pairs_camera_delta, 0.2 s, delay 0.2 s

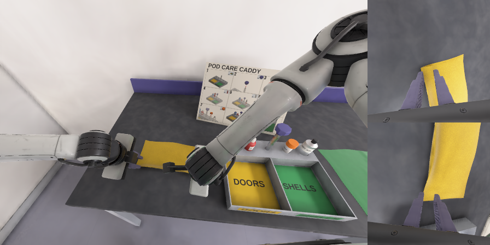R 58 190 509, 6 39 92, 16 -91 38, 24. L -184 159 536, 6 40 91, 15 -91 39, 24. Base. Head -5 46. Camera 532, 0 -69 -72

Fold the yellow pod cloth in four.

R: position x=-10 y=-19 z=-29 rotation rx=-1.7 ry=+6.4 rz=+10.9 grip=+40 | L: position x=-15 y=-55 z=-69 rotation rx=-7.2 ry=-1.1 rz=+1.0 | base forward=+0 left=+0 turn_left=+0.0
